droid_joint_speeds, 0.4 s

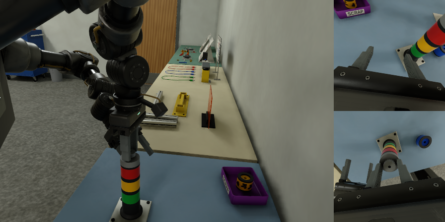R joints 125 1 -120 117 -49 19 -121, 416 -34 203, 0 0 -100, -57 -82 0, 36. L joints 71 46 -99 127 -19 -31 -99, 471 74 109, 42 -69 -59, -86 -52 0, 74. Torso joints 748. Base. Camera 312 -558 528, 33 87 -37, 94 -34 4

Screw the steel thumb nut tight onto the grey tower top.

[0.04, -0.02, -0.04, 0.00, 0.06, 0.01, -0.43, 1.00, 0.00, 0.00, 0.00, 0.00, 0.00, 0.00, 0.00, 0.33, -0.001, 0.000, 0.000, 0.000]
